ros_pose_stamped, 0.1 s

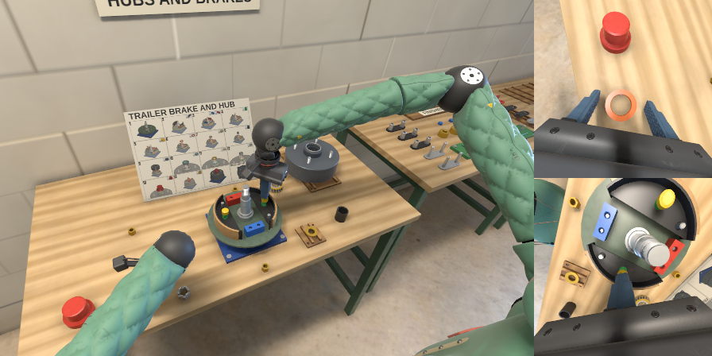R 681 177 132, 0 0 -100, 72 69 0, 0. L 545 565 42, 20 49 -85, 92 -39 0, 78. Base. Camera 98 456 757, 68 -33 -66, -39 -92 6
right_pose: {position: {x: 0.6814, y: 0.1770, z: 0.1320}, orientation: {x: 0.394, y: 0.919, z: -0.002, w: 0.001}}
right_gripper: {position: 0.0000}
left_pose: {position: {x: 0.5448, y: 0.5646, z: 0.0421}, orientation: {x: -0.800, y: -0.533, z: -0.227, w: 0.153}}
left_gripper: {position: 0.0777}
base: {forward: 0.0000, left: 0.0000, turn_left: 0.000}

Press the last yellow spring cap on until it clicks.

right_pose: {position: {x: 0.6811, y: 0.1766, z: 0.1244}, orientation: {x: 0.394, y: 0.919, z: -0.001, w: 0.001}}
left_pose: {position: {x: 0.5449, y: 0.5647, z: 0.0419}, orientation: {x: -0.800, y: -0.533, z: -0.227, w: 0.153}}
